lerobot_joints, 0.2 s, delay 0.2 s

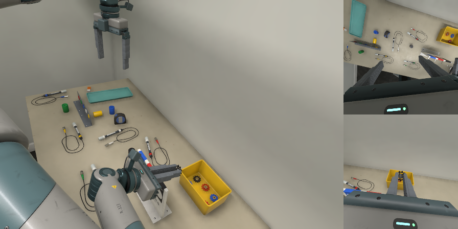R joints -4 70 -49 138 -33 -82 -78, 462 -449 263, 85 -36 -38, -38 -92 0, 16. L joints 98 12 -84 88 -82 97 -103, 602 -26 490, 0 0 -100, 0 -100 0, 128. Torso joints 925. Base. Camera 56 -619 830, 71 37 -60, 54 -83 12
{"right_j1.pos": -3.7, "right_j2.pos": 70.4, "right_j3.pos": -48.8, "right_j4.pos": 138.3, "right_j5.pos": -33.2, "right_j6.pos": -81.7, "right_j7.pos": -77.6, "right_grip.pos": 13, "left_j1.pos": 97.9, "left_j2.pos": 11.6, "left_j3.pos": -84.4, "left_j4.pos": 87.9, "left_j5.pos": -82.5, "left_j6.pos": 97.4, "left_j7.pos": -102.8, "left_grip.pos": 100, "t1.pos": 925.2, "forward.pos": 0.0, "left.pos": 0.0, "turn_left.pos": 0.0}

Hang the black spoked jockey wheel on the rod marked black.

{"right_j1.pos": -14.3, "right_j2.pos": 58.5, "right_j3.pos": -57.4, "right_j4.pos": 128.3, "right_j5.pos": -71.9, "right_j6.pos": -89.8, "right_j7.pos": -70.3, "right_grip.pos": 10, "left_j1.pos": 97.9, "left_j2.pos": 11.6, "left_j3.pos": -84.4, "left_j4.pos": 87.8, "left_j5.pos": -82.6, "left_j6.pos": 97.4, "left_j7.pos": -102.9, "left_grip.pos": 100, "t1.pos": 925.4, "forward.pos": -0.1, "left.pos": -0.2, "turn_left.pos": 0.0}
